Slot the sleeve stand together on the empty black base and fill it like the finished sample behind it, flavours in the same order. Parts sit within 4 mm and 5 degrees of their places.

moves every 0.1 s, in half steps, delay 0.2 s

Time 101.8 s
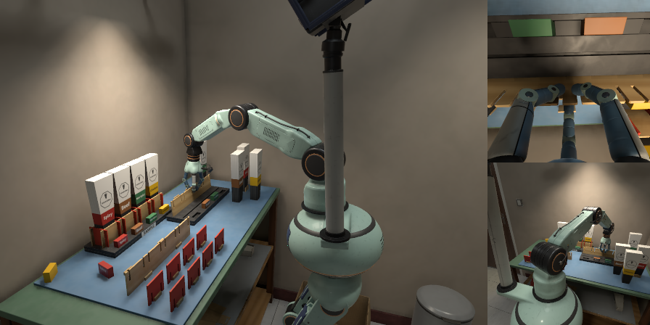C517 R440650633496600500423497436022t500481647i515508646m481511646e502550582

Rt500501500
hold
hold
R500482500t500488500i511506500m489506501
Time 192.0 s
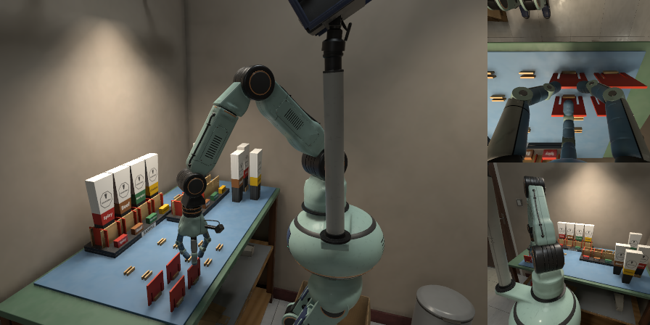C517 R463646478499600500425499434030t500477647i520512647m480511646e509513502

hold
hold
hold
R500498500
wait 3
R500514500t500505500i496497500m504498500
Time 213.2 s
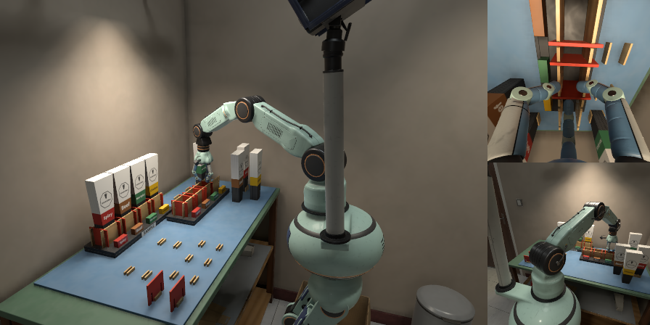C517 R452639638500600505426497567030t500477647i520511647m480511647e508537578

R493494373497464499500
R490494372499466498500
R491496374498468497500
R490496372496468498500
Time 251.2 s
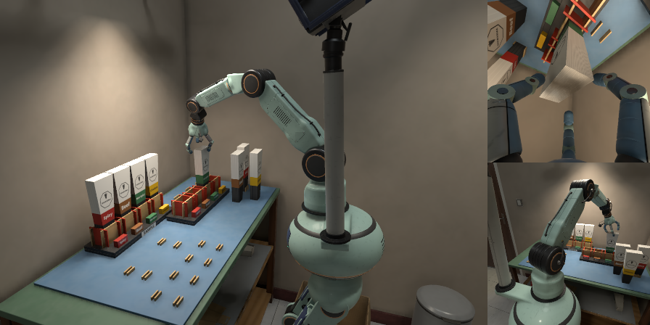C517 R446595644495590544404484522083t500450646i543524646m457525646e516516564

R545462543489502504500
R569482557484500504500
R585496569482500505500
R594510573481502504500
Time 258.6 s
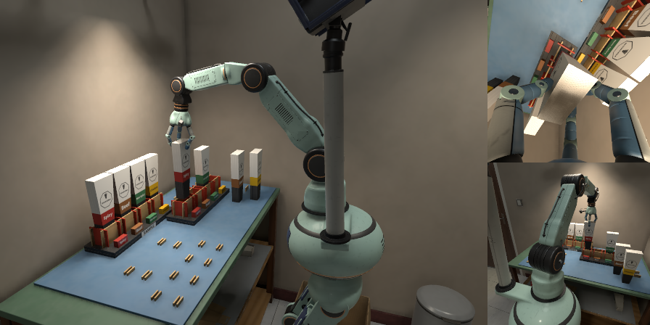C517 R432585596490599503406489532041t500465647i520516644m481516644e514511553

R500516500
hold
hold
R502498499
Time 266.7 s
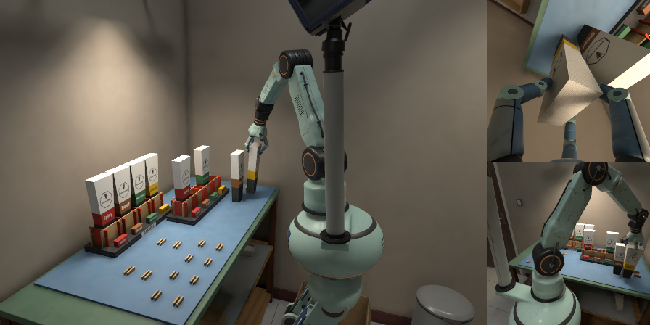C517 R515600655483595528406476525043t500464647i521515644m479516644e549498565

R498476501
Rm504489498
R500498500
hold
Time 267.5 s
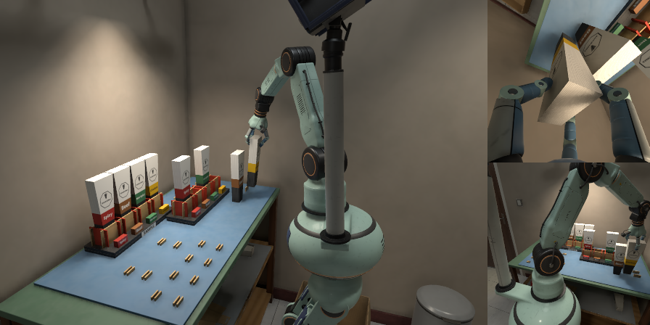C517 R515592653483595527406476525043t500464647i521515644m479516645e551496560

R540416445
R536410445
R527406450
R517402453i498490498m503488497
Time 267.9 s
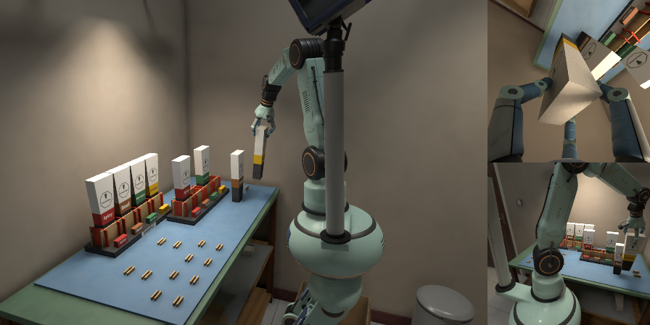C517 R523575642483594528406476525043t500464647i521515644m479516645e557489545

R507398455
R488396463499502498500
R469398474498502497500
R444410490498502497500
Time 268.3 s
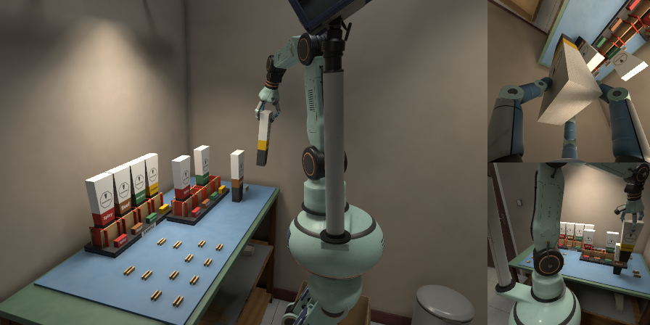C517 R525553633483595528406476526043t500464647i521515644m478516645e561487532

R425424506498502497500
R412444522
R404462534499502498500t500518494i499491498m502489497
R401482544499502498500
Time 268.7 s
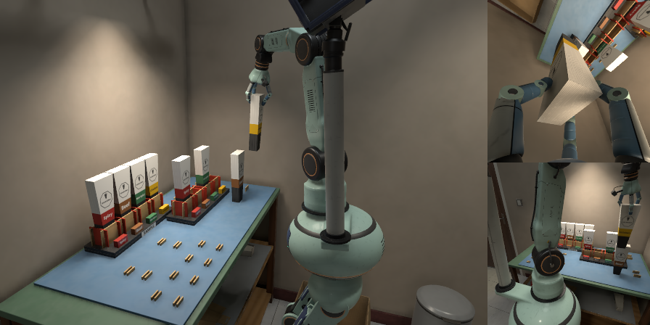C517 R510537633486595527406479528043t500464647i521515644m478516645e557488539

R401500549
R404516554500502500500
R410526556
R417538556i499490498m501488498
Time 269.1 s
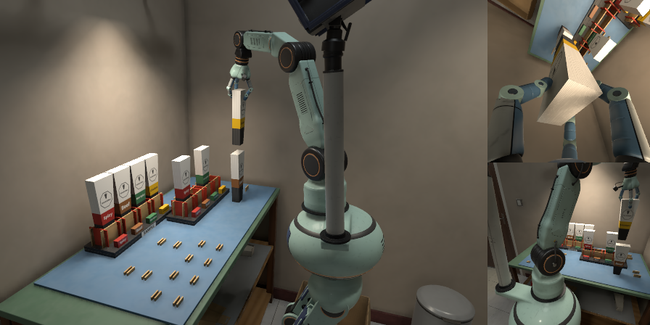C517 R489536643489596526406481529043t500464647i521515644m478516644e544496557

R423548555500500500500
R428558552
R435566548502502499500
R444570543
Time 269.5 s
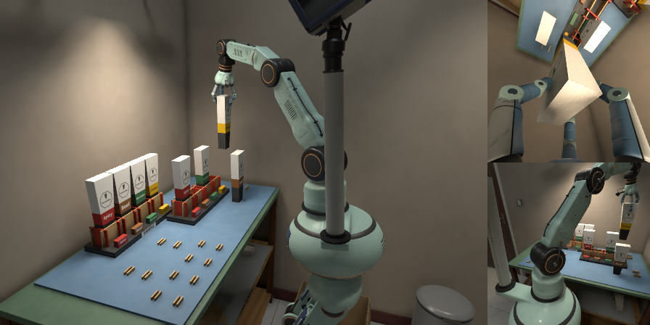C517 R472547655489596526406482530043t500463647i521515644m478515645e530512573

R453574536
R462584531i500490499m501489498
R466592526
R473594517500500500500
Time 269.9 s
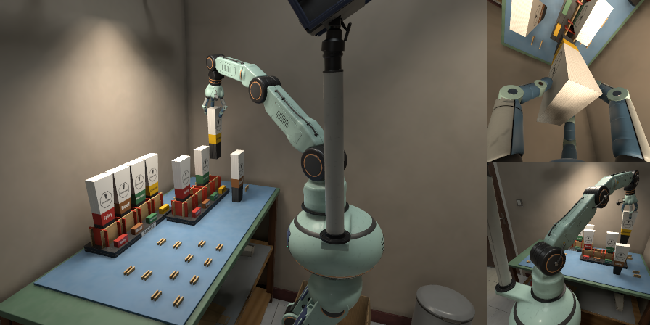C517 R460566664490596526407482531043t500463647i521515645m478515645e521526582

R481586511
R491560505
R498532501
R502512499
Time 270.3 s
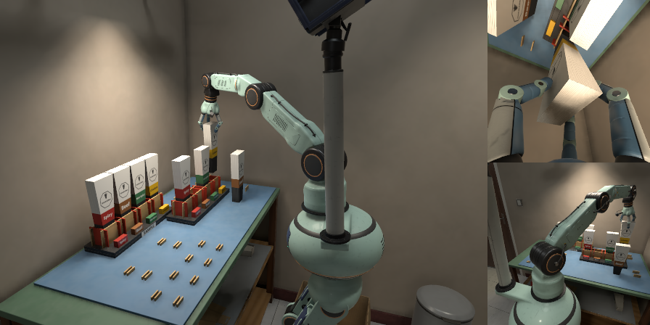C517 R457582666490596526407482531043t500463647i521515645m478515645e519530583

hold
hold
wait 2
R498508501
R496516500
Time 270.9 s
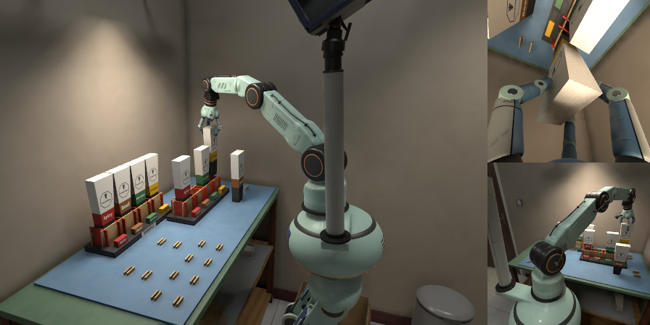C517 R457584666490596526407482531043t500463647i521515645m478515645e519529583

R496520500
R497518499
R500520500
R502524499
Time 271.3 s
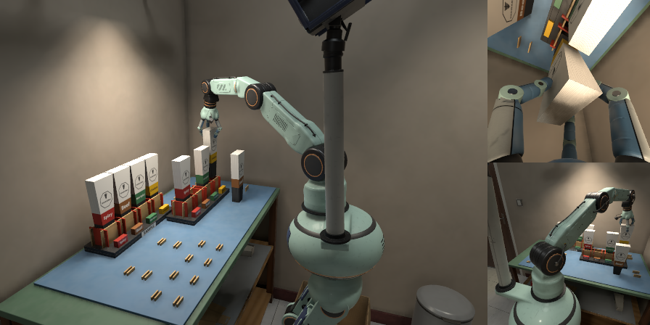C517 R456587666490596526407482531043t500463647i521515645m478515645e518530583

R502516499
hold
hold
hold
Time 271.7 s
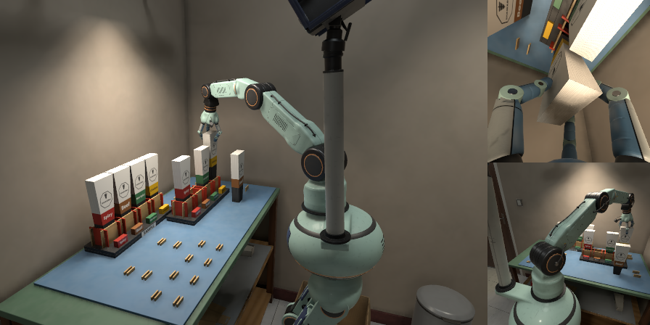C517 R456591666490596526407482531043t500463647i521515645m478515645e518530583

hold
R500518500i500489497m501490498
R499540503
R500552504497498499500
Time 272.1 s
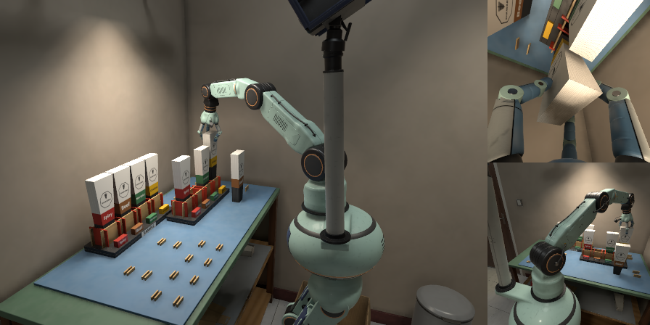C517 R456593666490596526407482531043t500463647i521515645m478515645e518530583

R500552504
R499546503
R500540500498498501500
R500522500
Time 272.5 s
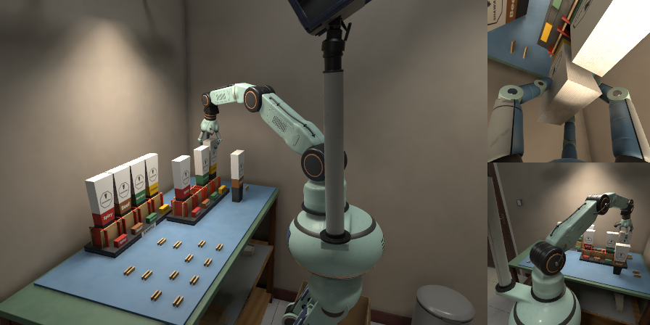C517 R456604667490596525406483530043t500463647i521514644m478515645e517533585

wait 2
Rt500514496i500493499m501492499
R500500500t500505499i500497500m500497500
Rt500499500i501500500m499500500
R501500502t500497500i503501500m497501500
Rt500496500i505502500m495502500
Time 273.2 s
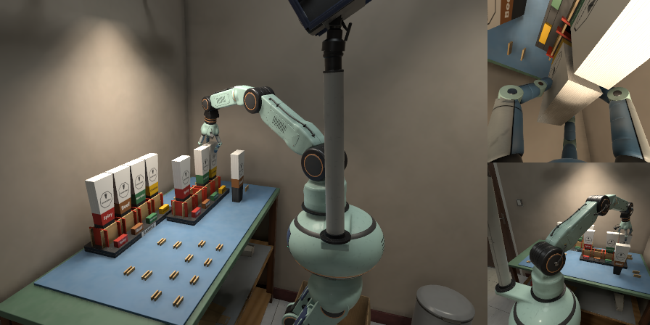C517 R456606667490596524406482529044t500462647i521515644m478516645e517534585

Rt500490499i516508501m484507501
Ri515507502m485506502
Rt500498500
Ri505501501
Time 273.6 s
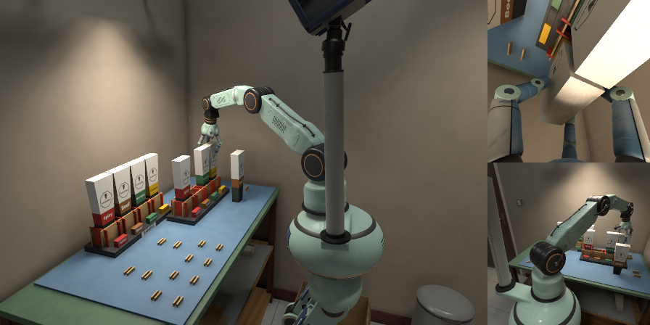C517 R456606667490596524406482529064t500454647i531520645m469520646e517534585

hold
hold
hold
hold
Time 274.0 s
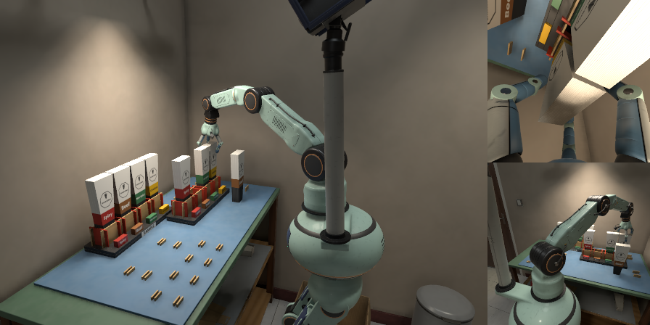C517 R456606667490596524406482529074t500455647i538522647m461523647e517534585

hold
R497478499t500495500i505503500m495502500
R496456500
R494444501
R498450501499500498500
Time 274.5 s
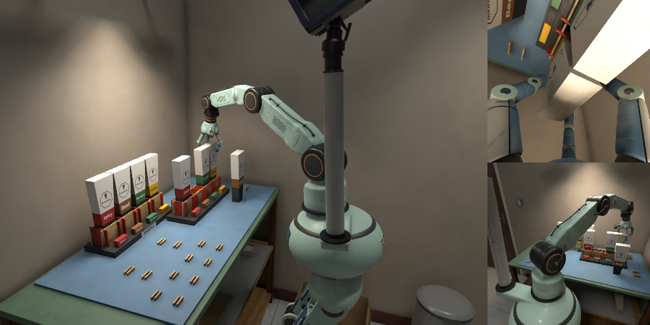C517 R455601667489596524406482529081t500451647i542524647m458524647e517534585

R509456492496500498500
R526464481494500497500
R550472467488500495500
R573482454485500494500
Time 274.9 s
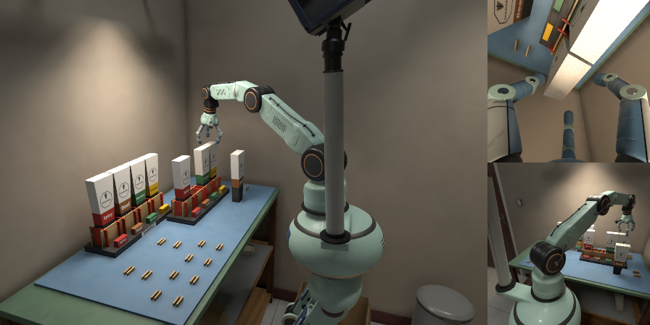C517 R458592666491597522406484530084t500450647i543525647m457525647e519531584

R586496449484500493500
R592508451483502491500
R592520452482502492500
R587526458483500494500
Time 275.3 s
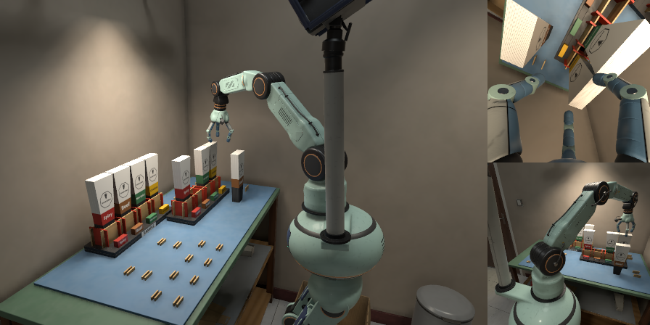C517 R475590655496599512405492532084t500450647i543525647m457525647e528516578

R568526466487500493500
R549524477490500494500
R525522488494500497500
R510522497
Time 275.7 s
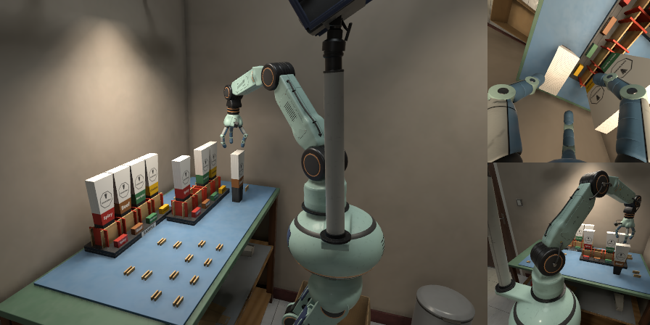C517 R490596647499600502405499532084t500450647i543525647m457525647e534510574

R500514500
hold
hold
R500500500
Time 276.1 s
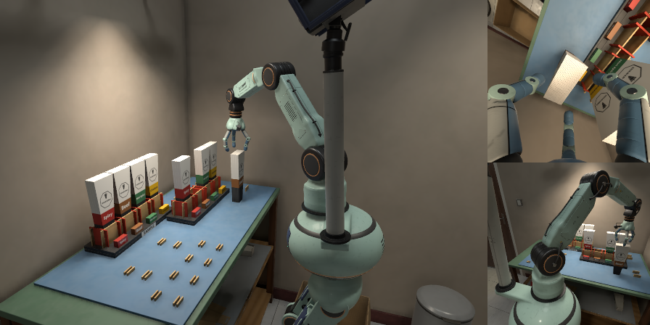C517 R491599647500600501405500532084t500450647i543525647m457525647e534510575

R500504500t500506500i495497500m505497500
R500524500t500512500i490494500m510494500
R500542500t500512500i490494500m510494500
R500548500t500512500i490494500m511494500
R500542500t500512500i490494500m511494500
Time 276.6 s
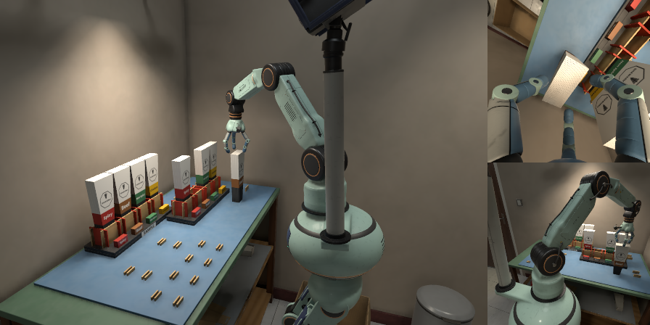C517 R491604647500600501405500532065t500460647i536520647m464520647e534511576

R500528500t500512500i489494500m511494500
Rt500503499i498498499m502498499
Rt500508497i494494497m505493497
Rt500514494i489490494m511489494
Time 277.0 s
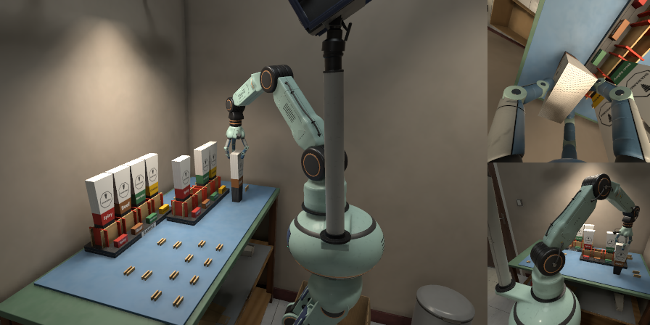C517 R492609647500600501405500532050t500466648i527518647m473518647e533513577

Rt500515494i488489494m512489494
Rt500515495i490489496m511489495
Rt500514496i493489497m508489496
Ri494489497m507489496
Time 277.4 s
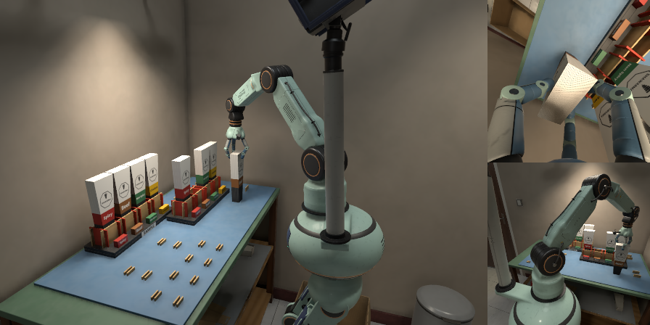C517 R491610647500600501405500532045t500466647i524516645m476516645e533513577

hold
Ri495489496m506488496
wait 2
R500484500t500515495i496489497m505488496
R500466500
R500454500
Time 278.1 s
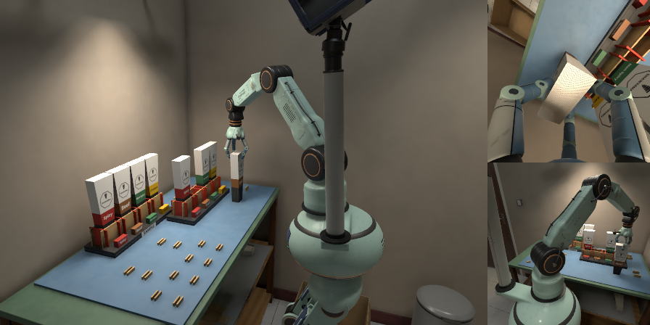C517 R491609647500600500405500532045t500465647i524516645m476515645e533513577

R498450497i497489497m504489497
R490438490
R478430478
R463436459i490494496m511493496
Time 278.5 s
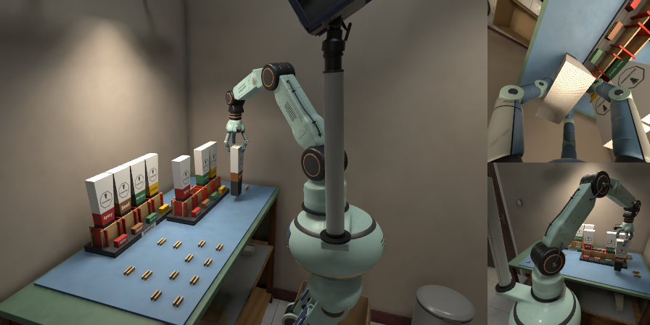C517 R490597646500600501405500532046t500464647i524515645m476515645e534510574

R447442443
R438456434
R432466433i493491496m506491496
R427476436
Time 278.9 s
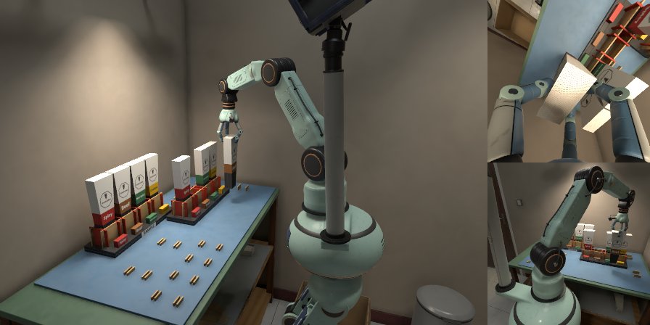C517 R480585635500600501405500532042t500465646i521516644m480516644e533506567

R423482440
R415486447498500501500i495490498m505490497
R410486454
R408490472
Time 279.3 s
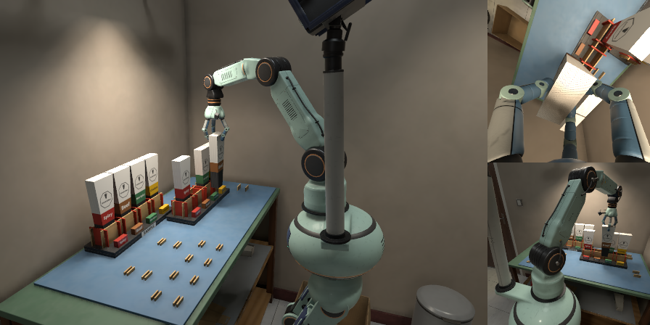C517 R463581622500600501405500532042t500465646i521516644m479516644e526507562

R412490487i495490497m505489497
R422492505
R436494513
R465504511
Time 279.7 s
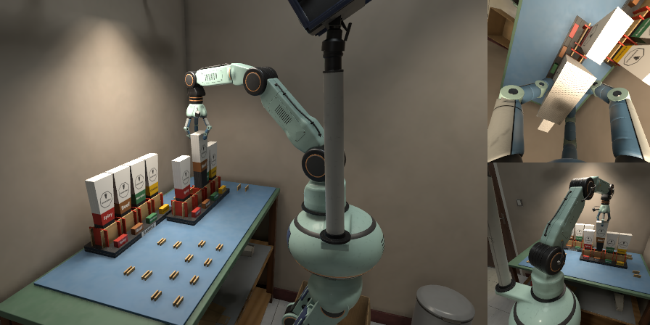C517 R444579618500600500405500532042t500465646i521516645m479516645e514518565

R490514503i496489496m504489496
R502510499
hold
hold
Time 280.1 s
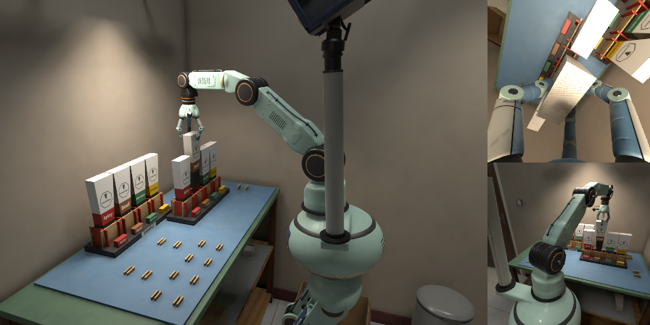C517 R440581620500600500405500532042t500465647i521515644m479515644e510524568

hold
R502506496i497490497m503489497
R507512492
R505512493
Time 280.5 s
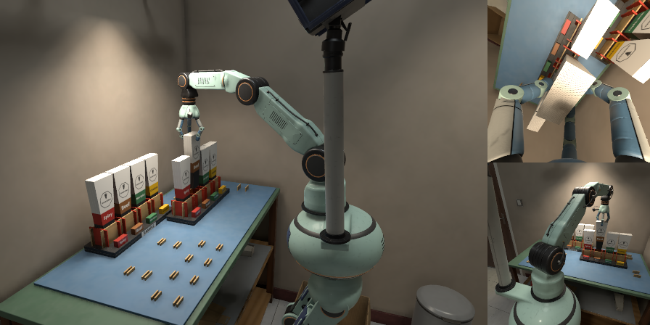C517 R440582619499600500405499532042t500464647i521515644m479515644e510523567

R501510497
R500510500i498489497
R500512500
R500516500
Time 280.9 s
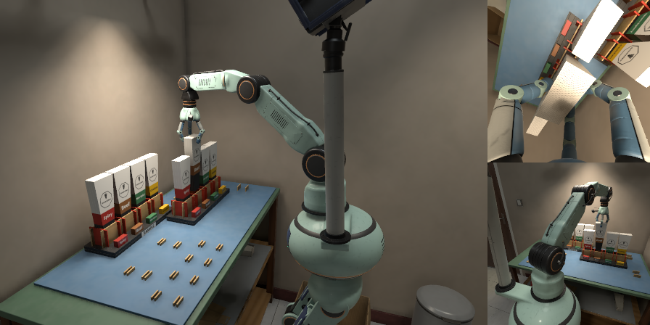C517 R441584619499600500405499532042t500464647i521515644m479515644e511522566

R500522500i493494497m507493497
R500516500
hold
hold
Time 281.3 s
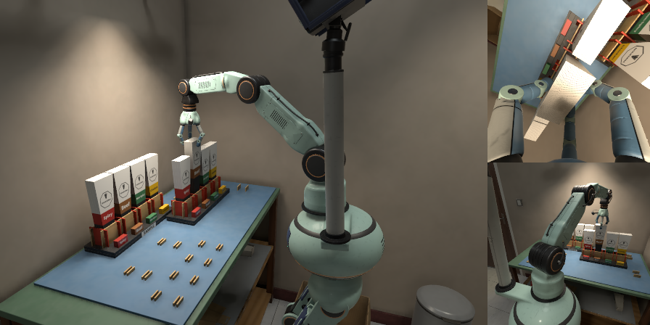C517 R440588619499600500405499532042t500465646i521516644m479516644e511522566

hold
R498518501
R498540504499500498500
R496552505
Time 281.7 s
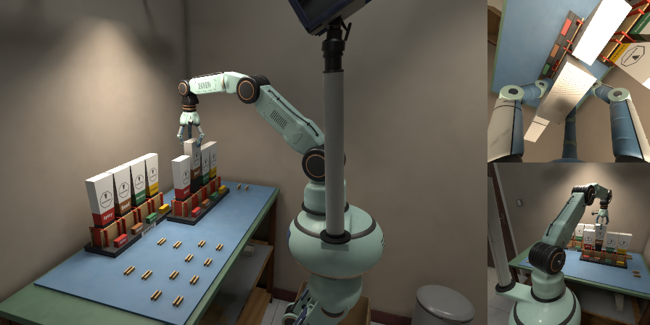C517 R440591619499600500405499532042t500465646i520516644m479516644e511522567

R495552507499500498500i494491497m507491496
R496548505497500499500
R496540505
R499522503
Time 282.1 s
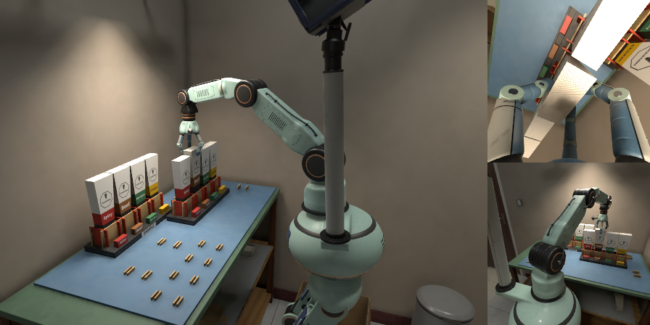C517 R439601620501600499405501532042t500465646i520516644m480516644e508527569

hold
R500502500
hold
R500504500t500511497i495494498m505494498
Rt500504499i498498499m502498499
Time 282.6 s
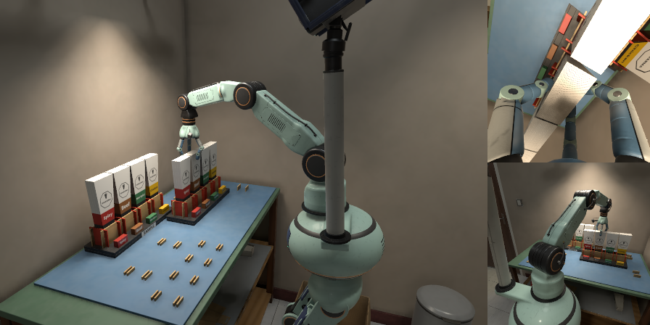C517 R439604620501600499405501532042t500465646i520516644m480516644e508528569

Rt500499500i501500500m499500500
Rt500497500i503501500m497501500
Rt500495500i505502500m495502500
Rt500490500i515506502m485505502
Rt500493500i514505502m486504502
Rt500498500i510503502
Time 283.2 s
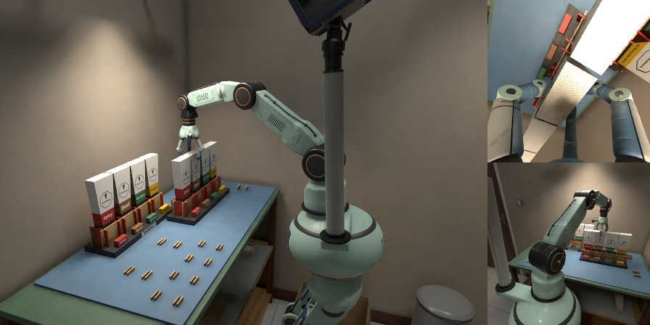C517 R439604620501600498405501532050t500460646i524518644m477518644e508528569

Ri505500501m495501501
Rt500502500
hold
hold
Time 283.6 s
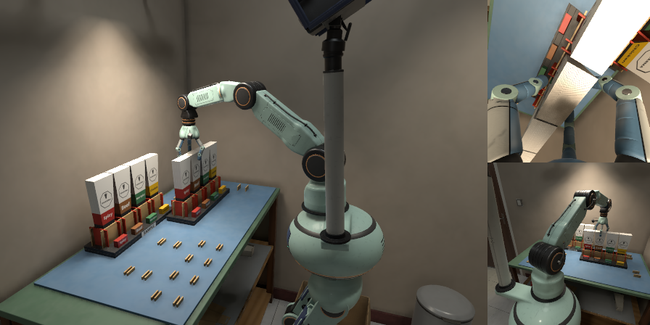C517 R439604620500600499405501532069t500457646i537521647m463522647e508528569

R500472500t500488500i511506500m489506500
R500444500t500476500i521512500m479512500
R509430495i520512500m480511500
R520434486t500487499
R544452468t500495500i505503499
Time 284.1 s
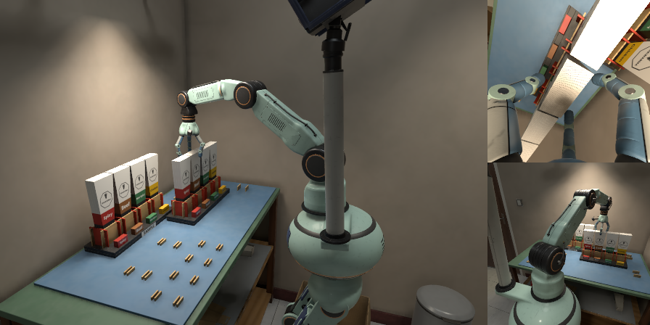C517 R439597620500600499405501532102t500440647i551529647m450530647e509526568

R567474453t500498500
R580484443
R582488442
R582490442
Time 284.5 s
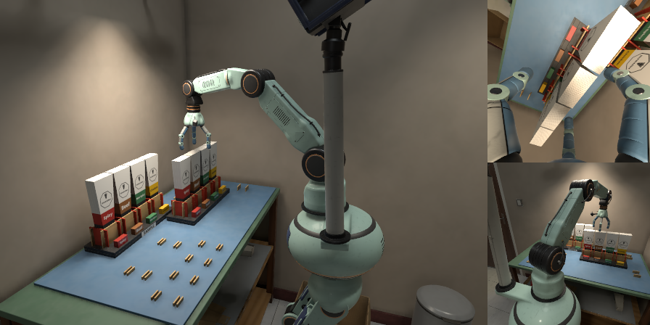C517 R450588612500600499405500532120t500432647i559534647m442534647e520509559

R577492445
R564494455
R548496466
R525498483
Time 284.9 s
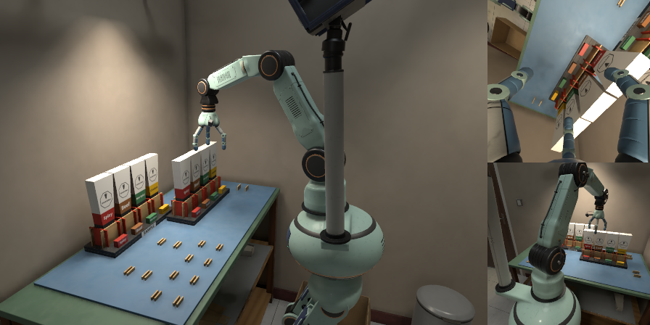C517 R467586600500600499405500532120t500432647i559534646m442534647e534497549

R507498496
hold
hold
hold
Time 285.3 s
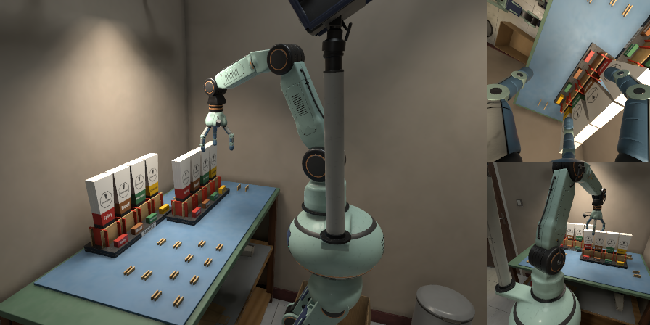C517 R472585597500600499405501532120t500432647i559534646m442534647e537495547

hold
hold
hold
hold
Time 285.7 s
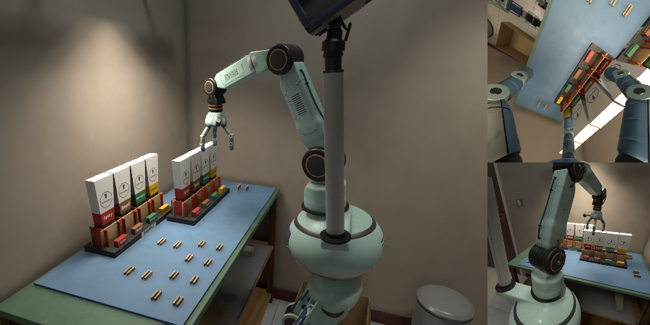C517 R472585597500600499405501532120t500432647i559534646m442534647e537495547

hold
hold
hold
hold
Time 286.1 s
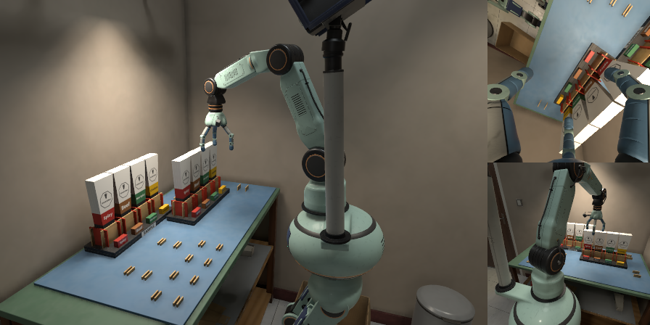C517 R472585597501600499405501532120t500432647i559534646m442534647e537495547

done
